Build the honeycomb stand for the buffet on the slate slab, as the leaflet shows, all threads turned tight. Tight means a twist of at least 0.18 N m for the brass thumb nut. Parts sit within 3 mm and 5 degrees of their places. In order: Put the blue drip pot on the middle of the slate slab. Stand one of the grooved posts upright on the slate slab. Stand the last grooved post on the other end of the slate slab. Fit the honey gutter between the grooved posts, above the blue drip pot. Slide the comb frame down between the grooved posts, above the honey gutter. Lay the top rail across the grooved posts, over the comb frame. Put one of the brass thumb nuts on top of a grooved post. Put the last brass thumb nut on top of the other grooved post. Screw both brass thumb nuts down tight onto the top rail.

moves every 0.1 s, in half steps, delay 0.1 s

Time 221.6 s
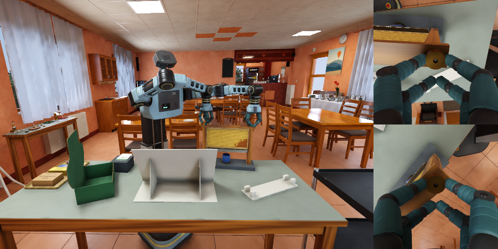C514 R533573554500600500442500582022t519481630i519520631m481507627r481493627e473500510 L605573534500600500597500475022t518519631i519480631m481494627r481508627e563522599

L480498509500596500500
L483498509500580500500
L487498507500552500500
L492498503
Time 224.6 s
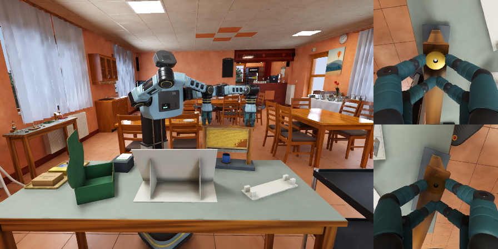C514 R534573552500600500486500599020t518482630i519519631m481505627r481495627e472498511 L602573539499600500487500401020t519518630i519481631m481496626r481506626e567522607

hold
R497498500500504500500i499463478 L496494504499516499500
R497498500500508500500 L496494507499530499500
R496498499500512500500 L496494510500542500500
R496498499500514500500 L497496509500546500500
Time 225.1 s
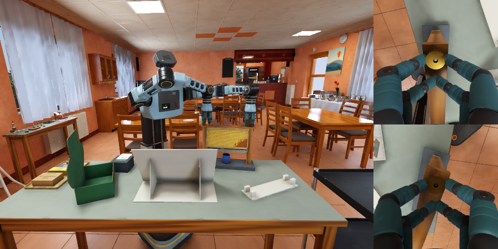C514 R534573552499600500488500599020t518482630i519519631m481505627r481495627e472498512 L602573540499600500477500403020t519518630i519481631m481496626r481506626e567522608

R496498499500514500500 L497496509500548500500
R496498499500514500500i499463478 L497496509500548500500
R496498499499514499500i499463478 L499494510500548500500
R496498499499514499500i499463478 L500496508500548500500
